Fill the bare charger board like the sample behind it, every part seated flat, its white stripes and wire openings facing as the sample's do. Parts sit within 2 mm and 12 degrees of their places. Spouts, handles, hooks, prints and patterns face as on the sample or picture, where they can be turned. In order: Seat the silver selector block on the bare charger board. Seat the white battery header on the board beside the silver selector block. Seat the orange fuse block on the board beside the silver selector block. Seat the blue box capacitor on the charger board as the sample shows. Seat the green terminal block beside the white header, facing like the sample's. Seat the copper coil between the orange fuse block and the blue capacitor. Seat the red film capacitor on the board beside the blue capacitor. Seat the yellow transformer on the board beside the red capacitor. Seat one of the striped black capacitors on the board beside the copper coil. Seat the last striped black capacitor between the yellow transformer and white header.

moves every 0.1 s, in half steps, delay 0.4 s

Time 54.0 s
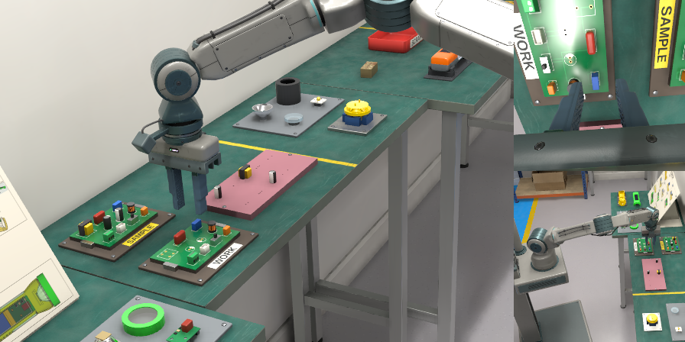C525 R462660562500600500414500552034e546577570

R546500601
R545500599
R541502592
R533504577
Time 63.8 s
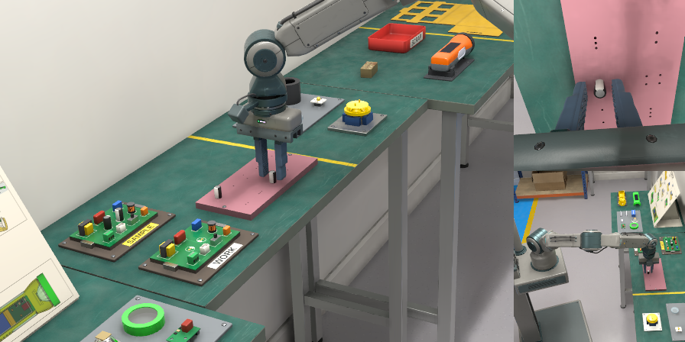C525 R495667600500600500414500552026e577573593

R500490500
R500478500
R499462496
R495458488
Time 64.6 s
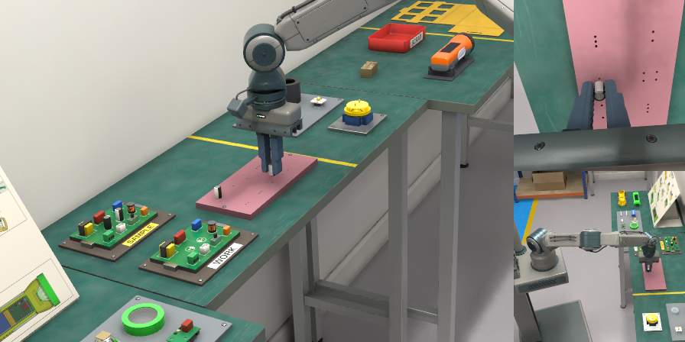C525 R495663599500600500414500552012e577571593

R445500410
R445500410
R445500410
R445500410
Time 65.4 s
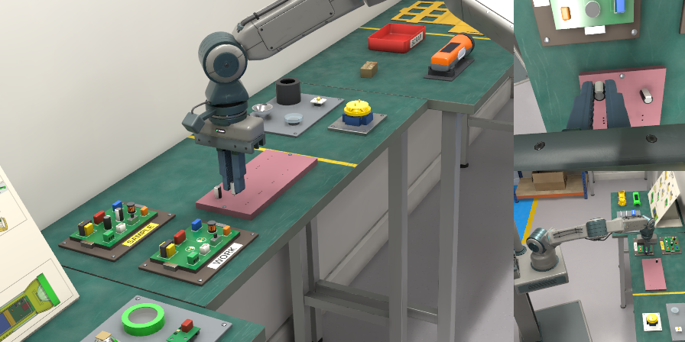C525 R478659570500600500414500552012e562569582

R477518462
R487524479
R496522496
R499514499
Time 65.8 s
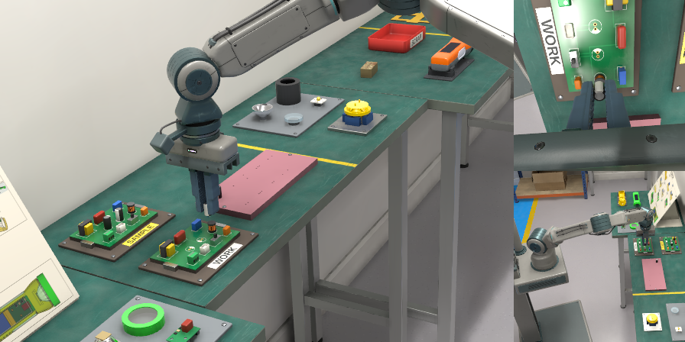C525 R468660554500600500414500552012e551572572

R500506500
hold
hold
hold
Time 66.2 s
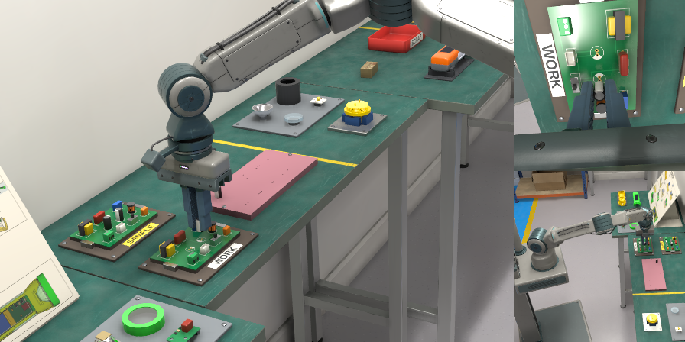C525 R466664550500600500414500552012e547575569

R500504500
R500510500
R500514500
R500512500
R500512500
R500512500
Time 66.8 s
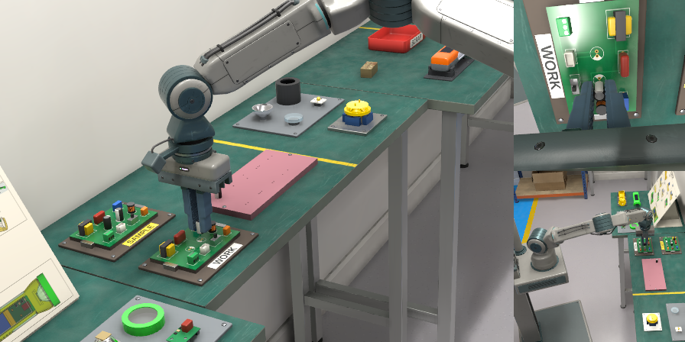C525 R466665550500600500414500552012e547575569

hold
hold
R500502500500500500510
R500502500500500500507
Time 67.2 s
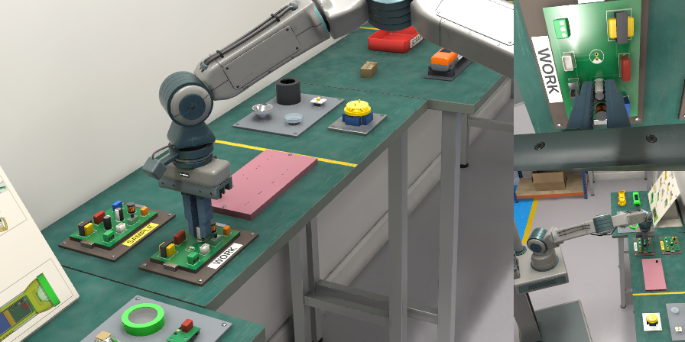C525 R465667550500600500414500552012e546577569

hold
hold
hold
hold
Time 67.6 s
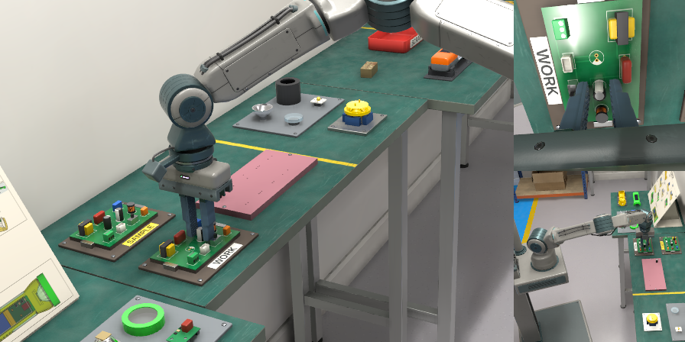C525 R465668550500600500414500552022e546577569

R500486500
R501472501
R501462504
R503464513500500500507
R504474531
R507488553
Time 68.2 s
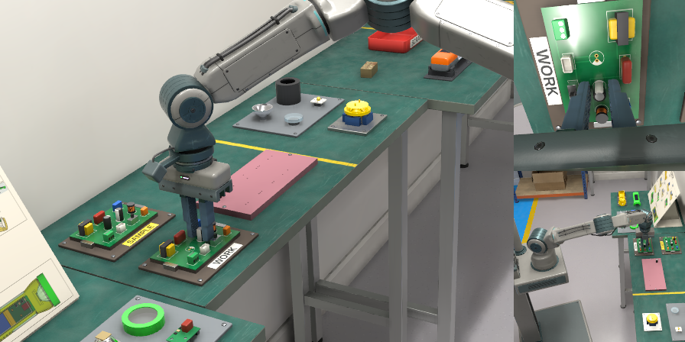C525 R465667550500600500414500552019e546577569

R512496577
R514500594
R516500603
R515502602
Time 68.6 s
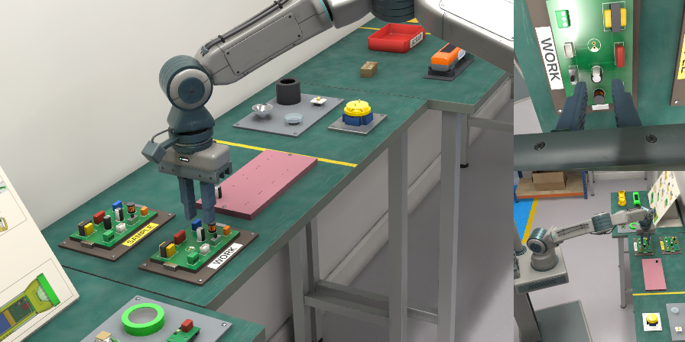C525 R466661553500600500414500552026e548573570

R514502592
R512504577
R507508553
R504510531
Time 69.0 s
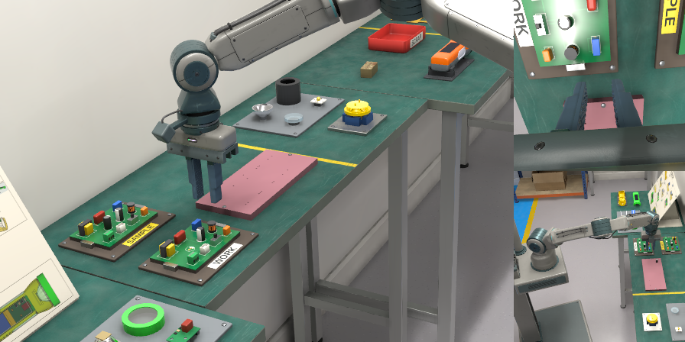C525 R468660570500600500414500552026e553575577

R501508513
hold
hold
hold
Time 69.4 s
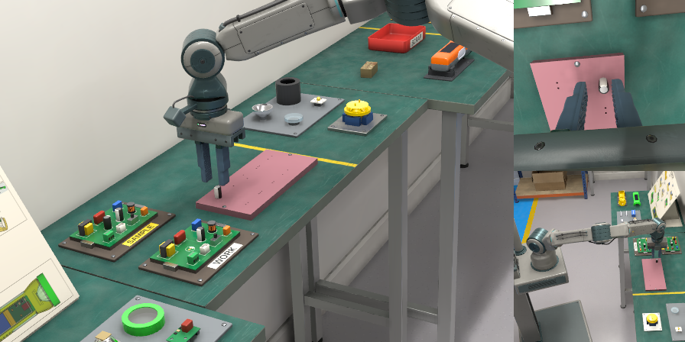C525 R470661586500600500414500552026e556579581

hold
R501512499
R501524499
R501528499
R500522500
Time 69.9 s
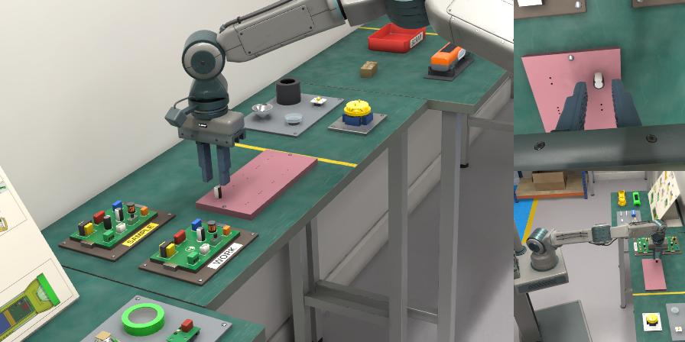C525 R470662588500600500414500552026e556580582

R500516500
R500512500500500500475
hold
R500504500
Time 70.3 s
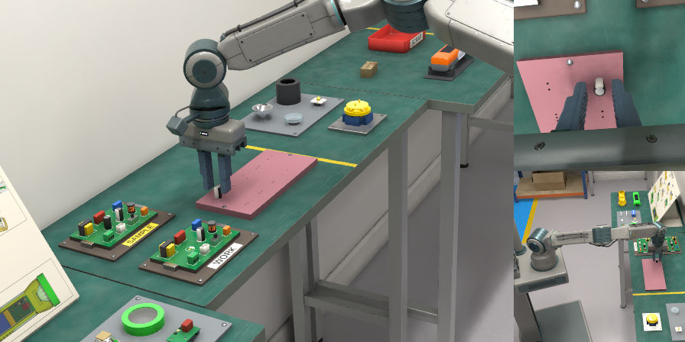C525 R471666588500600500414500552026e556582582

hold
hold
hold
hold
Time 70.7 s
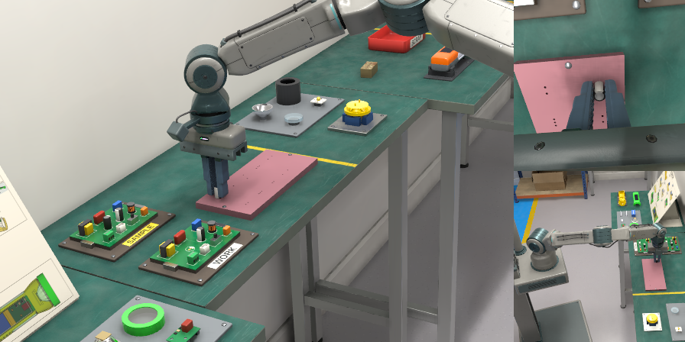C525 R471668588500600500414500552012e555583582

R500490500
R500476500
R500462500500498500500
R500460497500490500500
R497466487500462500500
R495476473500430500500
R491488457500404497500
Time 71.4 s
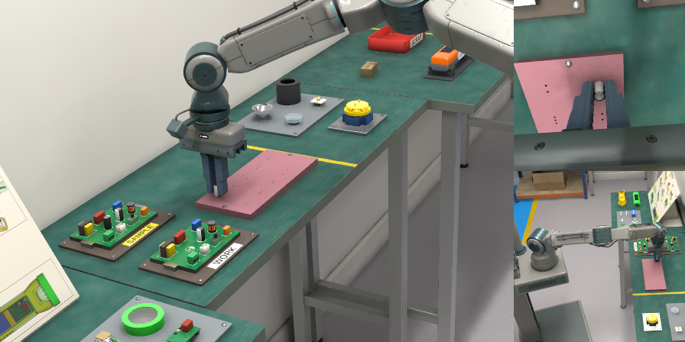C525 R470666588500600500414500552012e555582582

R489496445500392497500
R487502440500388500500
R487502440500388500500
R487500440500388500500
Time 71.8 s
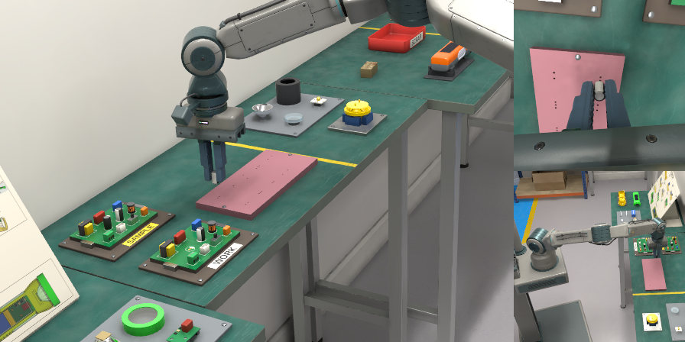C525 R470660585500600500404500529012e556579582

R487500440500388497500
R487500440501386499500
R487500440500386500500
R487500440500388500500
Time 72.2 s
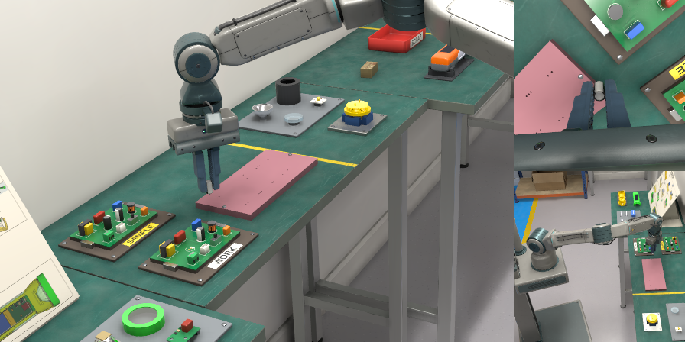C525 R468659574500600500411500454012e554581581

R487500440500388500500
R488500438501386499500
R488500441501388499500e477500475
R489504448500394500500e476494473
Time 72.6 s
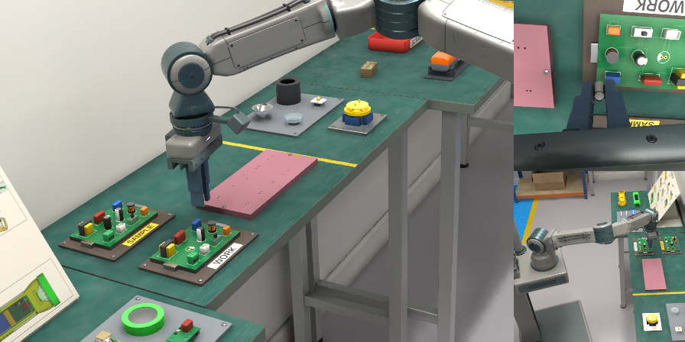C525 R465659561500600500471500404012e551583578

R491508460500404500500
R494518476500432500500
R497526487500460500500
R498524494500482500500
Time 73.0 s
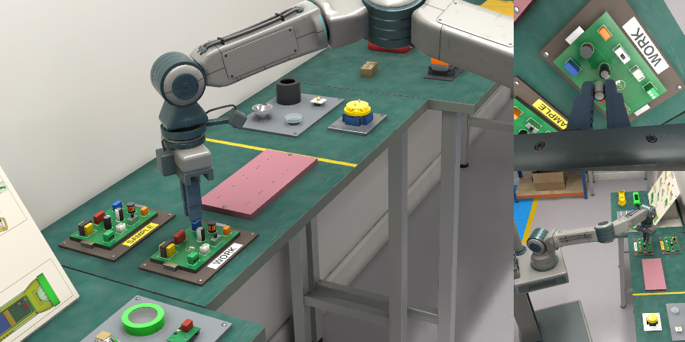C525 R463659549500600500548500412012e547585574

R500514497e496498496
R501504501e499490496
hold
hold
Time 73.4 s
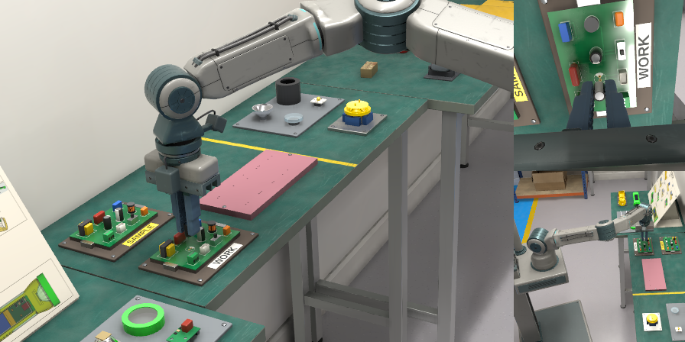C525 R461662543500600500584500446012e544587572

R500500500
hold
R500506500
R500510500
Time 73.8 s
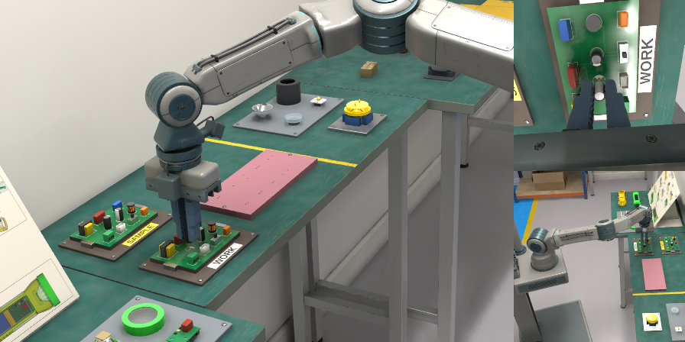C525 R461664543500600500586500449012e544586571

R500514500
R500512500
R500512500
R500510500
hold
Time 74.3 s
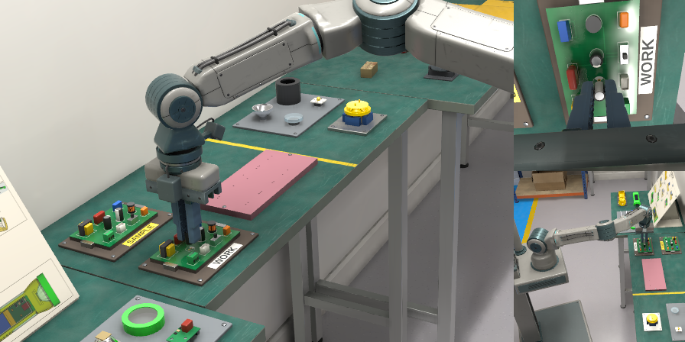C525 R461665543500600500586500449012e544587571

hold
R500502500500500500510
R500502500500500500507
hold
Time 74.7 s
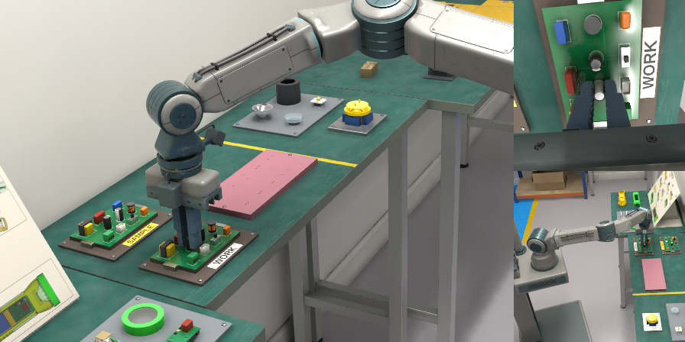C525 R461668543500600500586500449012e543588571

hold
hold
hold
R500486500
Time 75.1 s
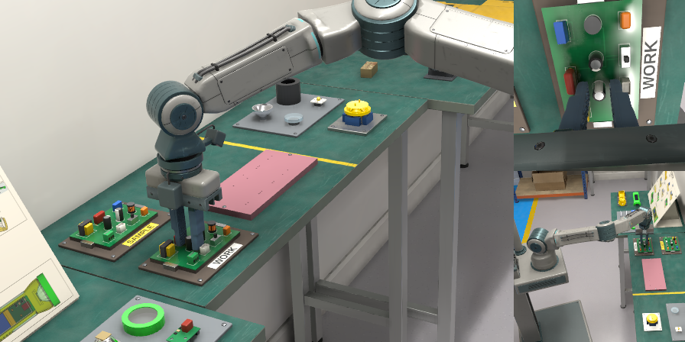C525 R461668543500600500586500449018e543588571

R500472500
R504452499
R510442494500500500540
R531438481500500500540
R552442468500500500540
